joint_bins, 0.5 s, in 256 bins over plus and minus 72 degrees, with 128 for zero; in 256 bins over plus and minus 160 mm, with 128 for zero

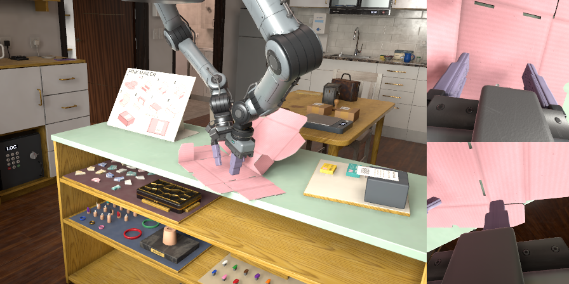R joints 15 43 -77 102 -35 -44 112, 200 -127 56, 0 21 -98, -2 -98 -21, 0. L joints 35 26 -99 84 -27 -24 33, 263 2 35, -1 -42 -91, -100 1 1, 85. Torso joints 646. Base. Camera -425 -1088 509, 47 83 -30, 88 -48 4

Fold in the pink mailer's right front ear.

121 132 123 127 138 114 122 0 125 120 128 116 134 136 122 229 128 128 128 128
